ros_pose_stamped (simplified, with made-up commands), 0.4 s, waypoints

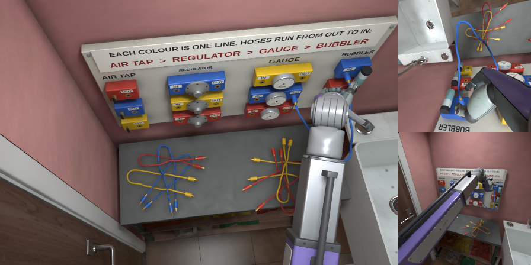R 699 -379 454, 59 -80 -13, 2 17 -98, 11, tips 16 26 122, 15 69 123, 6 35 84, -8 31 77, -18 32 68. Base. Camera 327 128 1277, 38 -9 -92, -24 -97 0
pose: {position: {x: 0.6992, y: -0.3789, z: 0.4544}, orientation: {x: -0.190, y: 0.727, z: -0.614, w: 0.243}}
gripper: {position: 0.0110}
thumb: {thumb_x: 0.0156, thumb_y: 0.0260, thumb_z: 0.1218}
index: {index_x: 0.0154, index_y: 0.0689, index_z: 0.1230}
middle: {middle_x: 0.0061, middle_y: 0.0351, middle_z: 0.0838}
ring: {ring_x: -0.0085, ring_y: 0.0306, ring_z: 0.0768}
little: {little_x: -0.0179, little_y: 0.0317, little_z: 0.0684}
base: {forward: 0.0000, left: 0.0000, turn_left: 0.000}

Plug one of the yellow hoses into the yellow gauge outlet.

pose: {position: {x: 0.6927, y: -0.3774, z: 0.4593}, orientation: {x: -0.192, y: 0.726, z: -0.613, w: 0.245}}
gripper: {position: 0.0109}
thumb: {thumb_x: 0.0158, thumb_y: 0.0256, thumb_z: 0.1214}
index: {index_x: 0.0151, index_y: 0.0689, index_z: 0.1230}
middle: {middle_x: 0.0063, middle_y: 0.0358, middle_z: 0.0857}
ring: {ring_x: -0.0086, ring_y: 0.0306, ring_z: 0.0771}
little: {little_x: -0.0179, little_y: 0.0327, little_z: 0.0702}
base: {forward: -0.0004, left: 0.0004, turn_left: 0.000}
